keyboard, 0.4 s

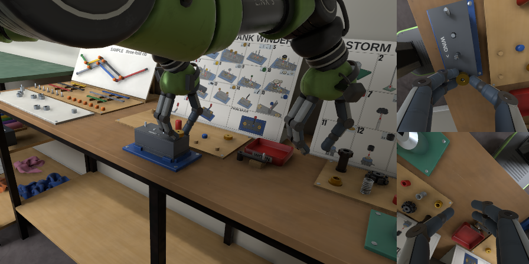R 223 193 453, 0 100 0, -99 0 -15, 31, tips 0 -25 145, 12 23 146, -12 23 146. L -33 226 571, -1 100 -1, 79 1 61, 18, tips 0 19 144, 12 -16 145, -12 -16 146. Base. Camera 302, 2 37 93, 100 -5 0

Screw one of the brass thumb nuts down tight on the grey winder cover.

L> a1 q49 x2
